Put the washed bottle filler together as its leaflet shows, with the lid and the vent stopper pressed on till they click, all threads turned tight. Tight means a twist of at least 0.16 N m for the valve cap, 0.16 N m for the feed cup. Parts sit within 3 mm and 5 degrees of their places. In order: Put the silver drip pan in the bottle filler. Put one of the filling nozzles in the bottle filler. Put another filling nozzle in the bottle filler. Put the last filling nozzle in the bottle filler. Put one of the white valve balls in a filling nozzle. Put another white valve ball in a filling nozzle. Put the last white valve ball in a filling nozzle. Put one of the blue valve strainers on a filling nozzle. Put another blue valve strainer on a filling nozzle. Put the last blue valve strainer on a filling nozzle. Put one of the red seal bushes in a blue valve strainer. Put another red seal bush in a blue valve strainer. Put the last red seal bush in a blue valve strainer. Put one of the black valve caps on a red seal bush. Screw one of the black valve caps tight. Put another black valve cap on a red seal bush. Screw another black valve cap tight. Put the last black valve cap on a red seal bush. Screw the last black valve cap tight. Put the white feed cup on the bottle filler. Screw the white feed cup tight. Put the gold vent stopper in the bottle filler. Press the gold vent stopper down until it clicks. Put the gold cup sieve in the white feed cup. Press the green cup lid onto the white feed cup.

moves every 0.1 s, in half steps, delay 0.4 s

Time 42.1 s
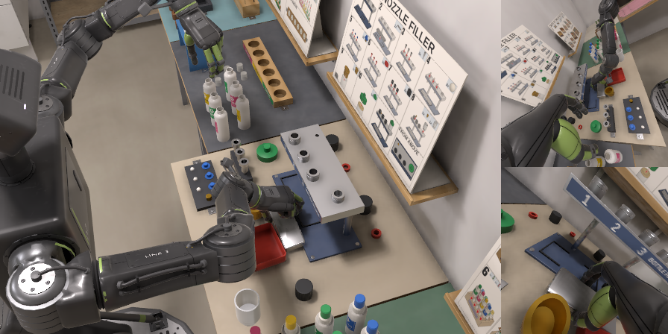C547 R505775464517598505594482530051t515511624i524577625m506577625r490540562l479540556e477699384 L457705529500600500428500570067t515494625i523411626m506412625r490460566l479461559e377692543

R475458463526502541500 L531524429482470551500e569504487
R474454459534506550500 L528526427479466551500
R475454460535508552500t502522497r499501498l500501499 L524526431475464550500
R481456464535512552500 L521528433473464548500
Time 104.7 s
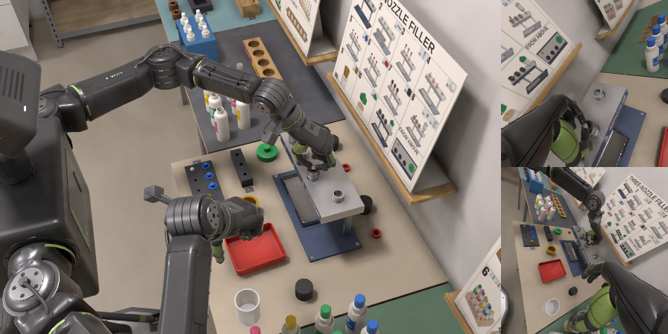C547 R479705395500600500556500583072t515503625i524590626m506590626r490540566l478539559e459680302 L523735464500600500403500524002t518466607i519443608m507455565r490458557l478458552e435693513

Lt500501500i499496500m500500506r500502506l500501502
Lm500500506r500501504l501502503
L491488505t500500499i500499500m500500505r500499504l501501503
L479470513500504500500t500501500r500500502l501501504
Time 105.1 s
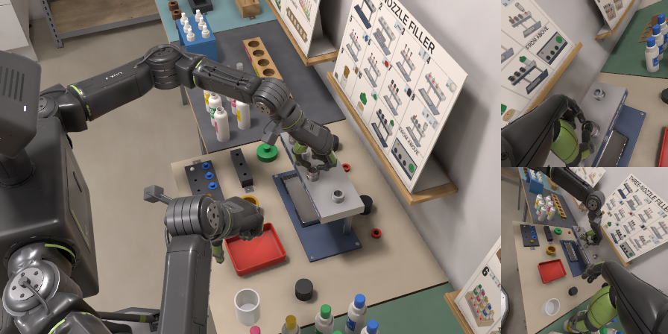C547 R479705395500600500556500583072t515503625i524590626m506590626r490540566l478539559e459680302 L523735464500600500403500524009t517471607i518437608m507456566r490458558l478459553e435693513

L455468527500514500500r500500502l500500502
L421484547500528500500l500500502
L398510559499534499500r500501501e416512577
L392528562497538500500r500501501e407516573
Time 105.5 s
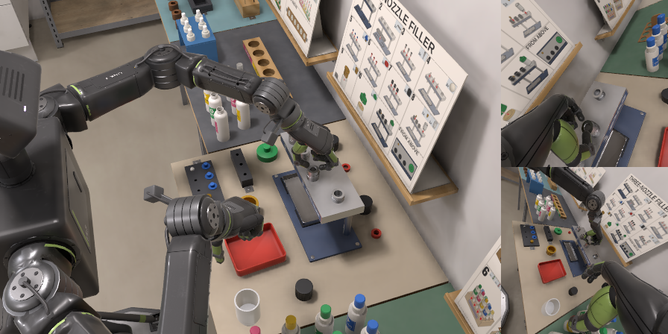C547 R479705395500600500556500583072t515503625i524590626m506590626r490540566l478539559e459680302 L522732466500600501403500525011t517472606i518434608m507456574r490459564l479461558e434692514

L392542559499538501500
L396550555500538500500
L398560551500538503500
L401562551500538503500
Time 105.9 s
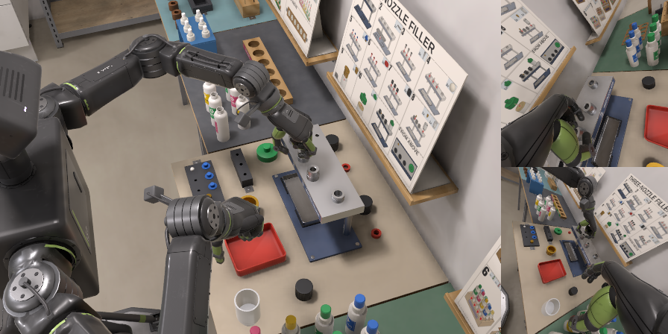C547 R479705395500600500556500583072t515503625i524590626m506590626r490540566l478539559e459680302 L506732475501600501410501543012t517472606i518434608m507456574r490459565l478461560e417693529

L401562551499538501500
L399562552499538501500
L398562551501538501500
L399562550501538501500
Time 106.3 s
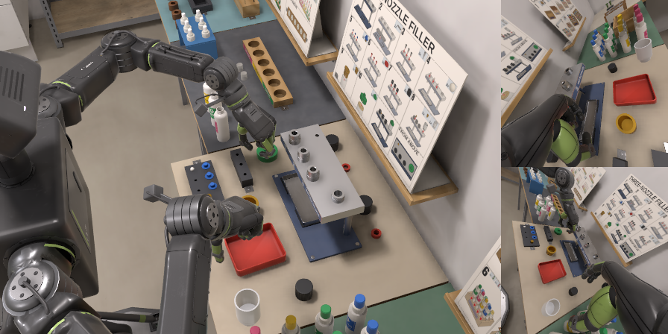C547 R479705395500600500556500583072t515503625i524590626m506590626r490540566l478539559e459680302 L482745488501600501428500569012t517472606i518434608m507456574r490460566l478461560e397699539

L402562550499538501500
L405564550499536501500
L418564541501530501500
L445560528501522501500
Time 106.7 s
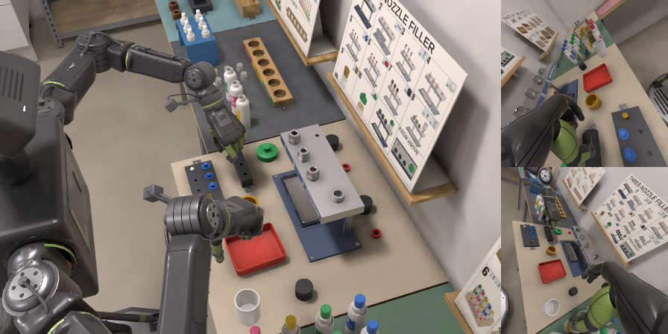C547 R479705395500600500556500583072t515503625i524590626m506590626r490540566l478539559e459680302 L460759499501600501450500586012t517472606i518434608m507456574r490460566l478461560e379700542

L469544514500514500500
L488520505
hold
hold
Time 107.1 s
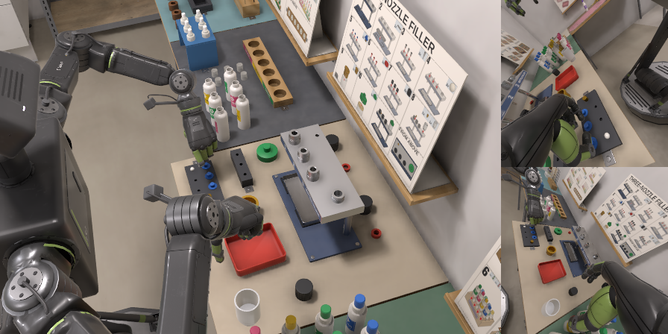C547 R479705395500600500556500583072t515503625i524590626m506590626r490540566l478539559e459680302 L444772508501600500468500595012t517472606i518434608m507456574r490460566l478461560e370700542

hold
hold
hold
L500496497
hold
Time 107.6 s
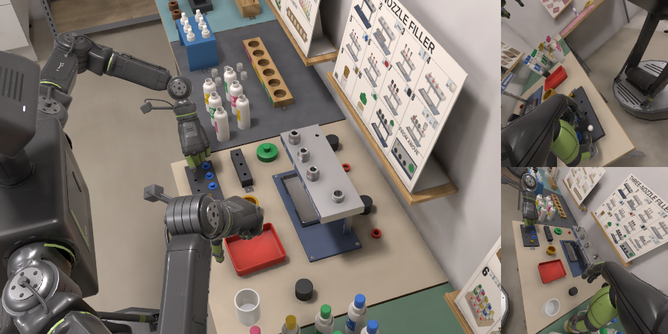C547 R479705395500600500556500583072t515503625i524590626m506590626r490540566l478539559e459680302 L442776509501600500472500596012t517472606i518434608m507456574r490460566l478461560e369701542

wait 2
L500512497
L502524496
L502530496
L500528497e513504499
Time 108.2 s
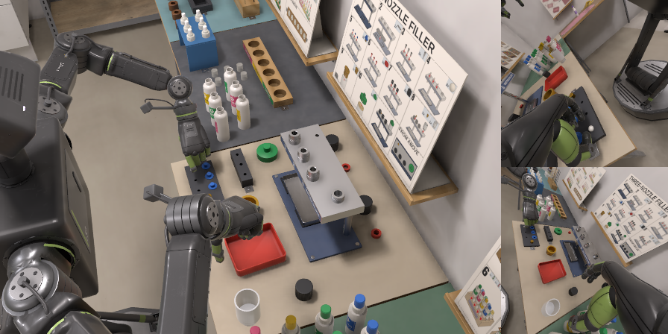C547 R479705395500600500556500583072t515503625i524590626m506590626r490540566l478539559e459680302 L442776509501600500472500596012t517472606i518434608m507456574r490460566l478461560e369701542

L499516499
hold
hold
Lt500495500i500505500
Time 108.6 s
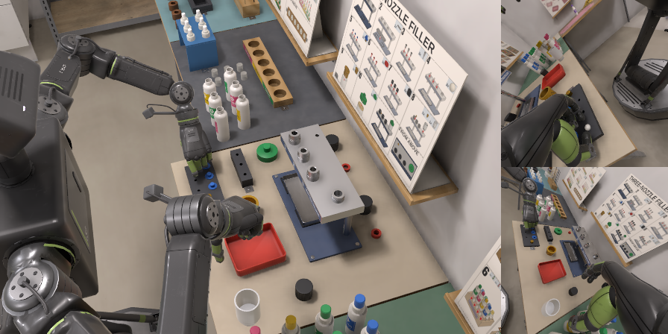C547 R479705395500600500556500583072t515503625i524590626m506590626r490540566l478539559e459680302 L443782509500600500472500596012t517472606i518434608m507456574r490460566l478461560e372703542

L497500500
Li500505500
Lt500498500i500505500
hold
Lt500498500i500505500
